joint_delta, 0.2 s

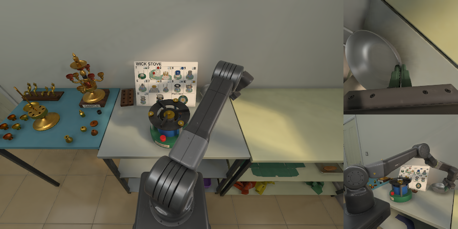R joints 31 82 27 25 66 7, 730 -363 830, 29 28 -92, -67 -63 -40, 2. Torso joints 535. Base. Head 0 48. Camera -87 -3 1575, 67 0 -75, 0 -100 0

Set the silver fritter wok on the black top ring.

R504468526506514477498
